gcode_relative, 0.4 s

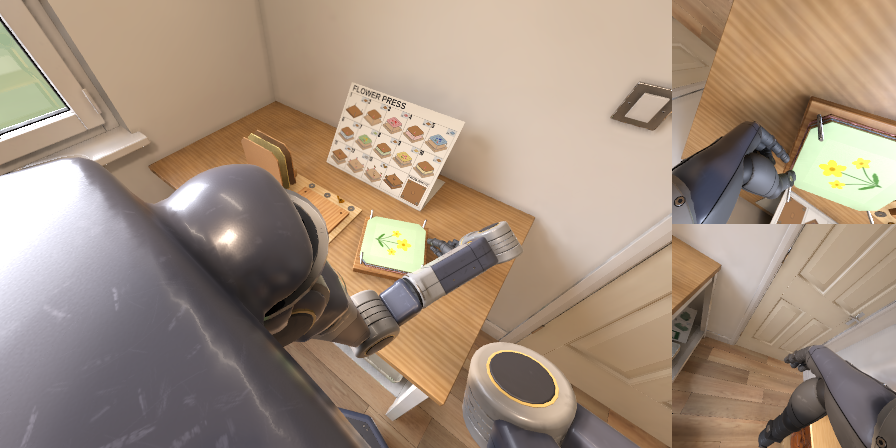R 421 -257 1054, 0 0 -100, 100 0 0, 96, tips 15 -12 123, 21 106 124, 4 106 125, -13 107 122, -28 104 102. L 544 307 869, 3 90 -44, -32 43 85, 5, tips 15 -33 124, 15 -61 126, 7 -44 74, -10 -41 66, -21 -39 59. Base. Head 58 50. Camera 75 65 1507, 34 54 -77, 85 -53 0

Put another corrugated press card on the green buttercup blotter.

T2 G91 G1 X1.0 Y-0.6 Z2.4 A0.0 B0.0 C0.0 S4.8
